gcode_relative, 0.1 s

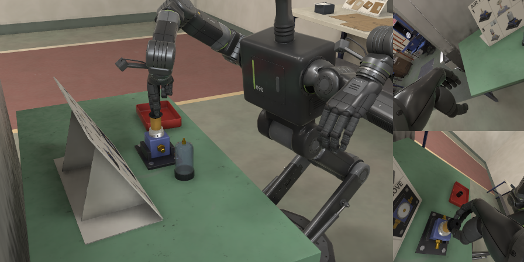R 497 -67 159, 0 0 -100, -44 -90 0, 19, tips 14 29 124, 23 63 125, 6 62 125, -10 43 56, -22 42 51. L 350 458 241, 0 0 -100, -100 0 0, 52, tips 15 -13 124, 21 -80 125, 4 -80 125, -12 -81 122, -28 -83 109. Base. Camera 1033 917 652, -51 -73 -45, -82 57 0

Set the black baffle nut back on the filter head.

T1 G91 G1 X0.2 Y0.4 Z0.6 A-0.1 B0.0 C-2.3 S4.6
T1 M100 (thumb) -2.1 -8.0 3.0
T1 M100 (index) 1.0 3.9 2.0
T1 M100 (middle) -0.1 2.3 1.1
T2 G91 G1 X0.0 Y0.0 Z0.0 A0.0 B0.0 C0.0 S52.2
